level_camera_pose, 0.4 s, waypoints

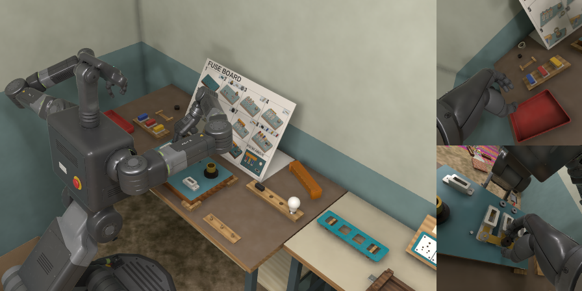R -121 1196 1523, -1 100 1, -86 -1 -52, 31, tips 15 23 124, 23 68 125, 7 70 125, -10 40 66, -21 39 60. L -434 1100 1769, 0 100 0, -74 0 -67, 32, tips 15 -23 124, 24 -70 125, 7 -70 125, -10 -40 66, -21 -39 59. Base. Camera 1272, 1 62 79, 100 -1 0
R470799631499600501414499448031t500500500i500500500m500500500r500500500l500500500 L392775692500600500426500433032t500500500i500500500m500500500r500500500l500500500 B500500500

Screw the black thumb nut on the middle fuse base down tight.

R470799631500600500429500430019t500505500i500494500m500493500 Ll500500499
